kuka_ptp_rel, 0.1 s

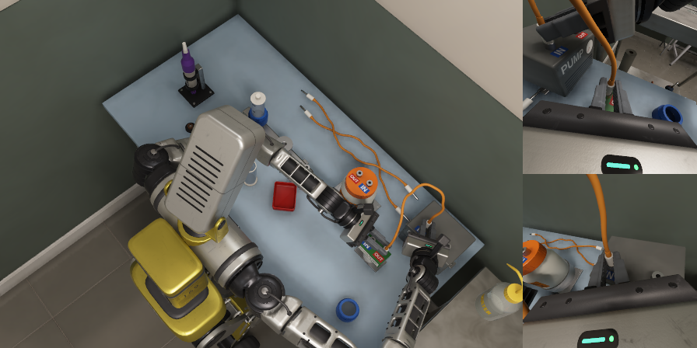R joints 91 82 -105 102 -60 16 -35, 544 -348 926, 78 44 -44, 49 -87 0, 13. L joints 70 -8 -89 75 -128 23 20, 419 -311 892, 22 -89 -40, -97 -24 1, 13. Torso joints 335. Base. Camera -136 -416 2343, 28 31 -91, 75 -66 0

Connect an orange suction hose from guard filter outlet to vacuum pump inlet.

R: PTP_REL {A1 -0.20, A2 0.09, A3 0.10, A4 -0.07, A5 0.56, A6 0.04, A7 -0.60}
R: GRIP(28.4)
L: PTP_REL {A1 -0.13, A2 0.07, A3 -0.09, A4 -0.04, A5 0.03, A6 -0.11, A7 -0.10}
L: GRIP(28.4)
